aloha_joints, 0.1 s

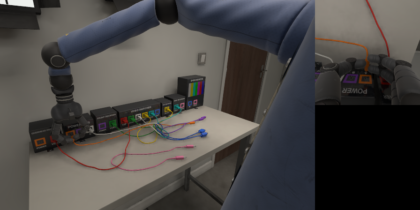R joints 108 -2 -120 81 -62 21 84, 812 172 42, 3 0 -100, 1 100 0, 2, tips 0 -15 159, 15 9 159, -15 12 160. Torso joints 660. Base. Camera 82 250 423, 77 -55 -33, -58 -81 0
[1.892, -0.032, -2.096, 1.412, -1.083, 0.360, 1.470, 0.02, 0.000, -0.015, 0.159, 0.015, 0.009, 0.159, -0.015, 0.012, 0.160, 0.660, 0.000, 0.000, 0.000]

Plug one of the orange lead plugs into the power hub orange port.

[1.891, -0.031, -2.096, 1.413, -1.083, 0.358, 1.472, 0.00, 0.000, 0.008, 0.143, 0.015, -0.009, 0.148, -0.015, -0.008, 0.149, 0.660, 0.000, 0.000, 0.000]
